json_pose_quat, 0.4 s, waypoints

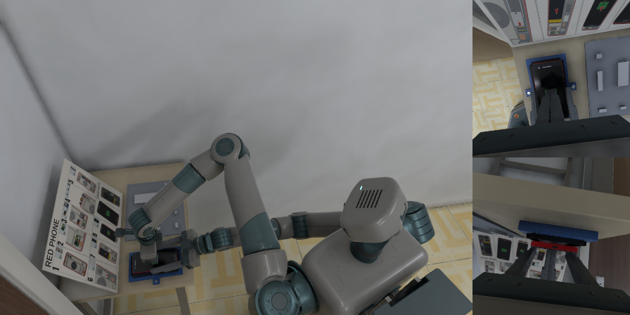R 473 446 41, 31 89 -34, -94 33 0, 75. L 473 446 46, 0 1 -100, 94 -33 0, 0. Base. Camera -98 482 1225, 55 -34 -76, -48 -87 4
{"right": {"position": [0.473, 0.446, 0.041], "rotation": [0.469, -0.472, 0.669, 0.331], "gripper": 0.075}, "left": {"position": [0.473, 0.446, 0.046], "rotation": [0.004, -0.817, -0.577, -0.002], "gripper": 0.000}, "base": [0.000, 0.000, 0.000]}

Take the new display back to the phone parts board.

{"right": {"position": [0.473, 0.445, 0.036], "rotation": [0.467, -0.472, 0.670, 0.331], "gripper": 0.062}, "left": {"position": [0.473, 0.446, 0.059], "rotation": [0.002, -0.817, -0.577, -0.001]}}
